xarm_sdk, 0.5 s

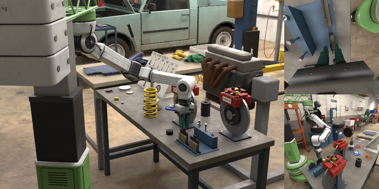R 407 -501 868, 0 0 -100, -55 84 1, 22. Base. Camera -1431 -501 1665, 94 11 -32, 11 -99 -2
arm.set_servo_cartesian([407.2, -501.4, 867.8, 179.7, -0.1, -147.0])
arm.set_gripper_position(200)
base.move(0.0, 0.0, 0.0)

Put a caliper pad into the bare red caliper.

arm.set_servo_cartesian([408.6, -501.1, 849.3, 179.8, -0.1, -147.0])
base.move(0.0, -0.1, 0.0)
